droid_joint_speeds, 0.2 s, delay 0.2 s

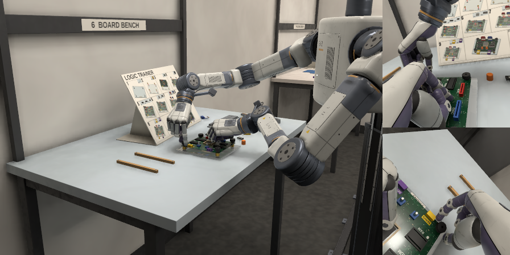R joints 55 42 -62 88 87 -61 -37, 568 -146 40, 0 0 -100, 32 95 0, 4, tips 1 34 124, 29 61 126, 7 45 69, -9 41 62, -22 39 56. L joints 38 8 -84 104 -21 -67 98, 450 -180 30, 31 -51 -80, -92 5 -39, 0, tips 21 -44 81, 17 -50 125, 6 -44 74, -10 -40 66, -22 -39 59. Torso joints 674. Base. Camera 573 1091 433, -3 -96 -27, -100 3 0

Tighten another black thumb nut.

[0.00, -0.01, 0.00, -0.01, 0.00, 0.00, 0.00, 1.00, 0.013, -0.015, 0.001, 0.000, 0.000, 0.000, 0.000, 0.000, 0.000, 0.000, 0.000, 0.000, 0.000, 0.000, 0.000, 0.00, 0.00, 0.00, 0.00, 0.00, 0.01, 0.00, 1.00, 0.000, 0.000, 0.000, 0.000, 0.000, 0.000, 0.000, 0.000, 0.000, 0.000, 0.000, 0.000, 0.000, 0.000, 0.000, 0.000, 0.000, 0.000, 0.00]
